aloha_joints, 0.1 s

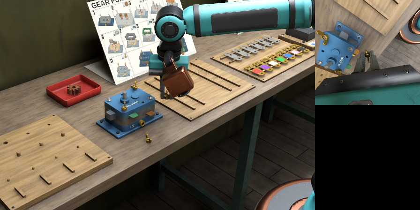R joints 18 -2 101 0 80 -92, 611 -176 107, 0 0 -100, -96 28 0, 15. Camera 937 951 795, -22 -82 -53, -97 24 3
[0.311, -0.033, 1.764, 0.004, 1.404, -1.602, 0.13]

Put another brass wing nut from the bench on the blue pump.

[0.336, 0.038, 1.673, 0.005, 1.427, -1.960, 0.00]
